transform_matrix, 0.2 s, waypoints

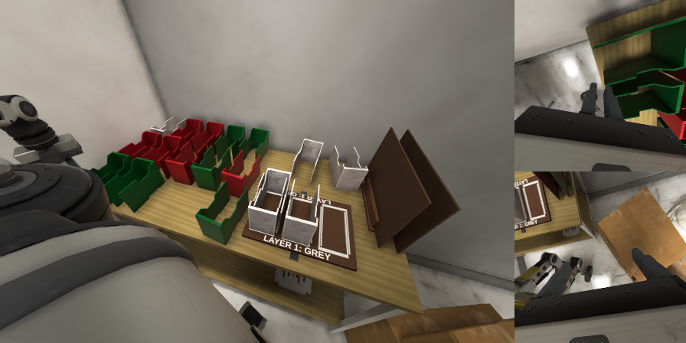R 267 -363 289, 37 14 -92, 36 -93 0, 110. L 58 721 150, 0 0 -100, 99 -14 0, 14. Base. Head 38 43. Camera 105 51 521, 58 45 -68, 62 -79 0
right matrix: 0.860 0.357 0.365 0.267 0.329 -0.934 0.141 -0.363 0.391 -0.001 -0.920 0.289; gripper: 0.110
left matrix: 0.143 0.990 -0.003 0.058 0.990 -0.143 0.003 0.721 0.002 -0.004 -1.000 0.150; gripper: 0.014
base: 0.000 0.000 0.000
head: 0.665 0.751

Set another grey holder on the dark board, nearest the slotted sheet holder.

left matrix: 0.144 0.990 -0.003 0.058 0.990 -0.144 0.003 0.721 0.002 -0.004 -1.000 0.150
base: 0.000 0.000 -0.027
